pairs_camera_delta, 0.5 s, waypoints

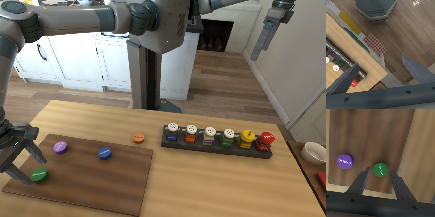R -421 203 535, -5 73 68, -9 68 -73, 60. L 409 -240 691, -5 73 68, 65 -49 57, 128. Base. Camera 593, 5 -73 -68

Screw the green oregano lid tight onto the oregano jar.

R: position x=-2 y=+23 z=+21 rotation rx=+0.0 ry=+0.0 rz=+0.0 | L: position x=+0 y=+0 z=+0 rotation rx=-0.1 ry=+0.0 rz=+0.0 | base forward=+0 left=+0 turn_left=+0.0
